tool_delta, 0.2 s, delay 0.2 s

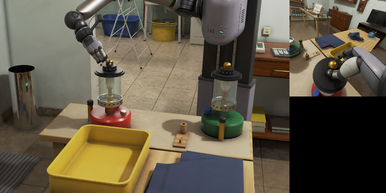R -127 455 1482, 58 81 11, 19 0 -98, 21, tips 13 16 104, 13 62 106, 5 37 62, -8 34 55. Base. Camera 720, 1 37 93, 100 -2 0

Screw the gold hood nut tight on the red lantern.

R501500501505501492500t500500500i500501500m500500499r500500500 B500500500
